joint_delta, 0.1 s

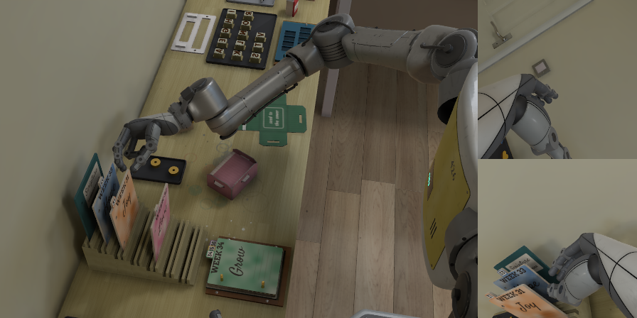R joints 41 51 -62 90 8 -2 140, 730 -123 177, 13 95 -30, 98 -17 -10, 12, tips 16 36 134, 26 64 135, 7 65 135, -11 43 72. L joints 2 94 -48 139 -59 -67 -138, 486 331 371, 79 -60 12, -61 -79 -2, 104, tips 9 10 133, 25 -112 135, 6 -113 135, -11 -113 131. Torso joints 772. Base. Camera 360 665 1176, 10 -64 -76, -98 -17 1

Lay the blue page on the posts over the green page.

R482466539456486541469499t500500500i500500500m500500500r500500500 L500500500500499499500500 B500500500
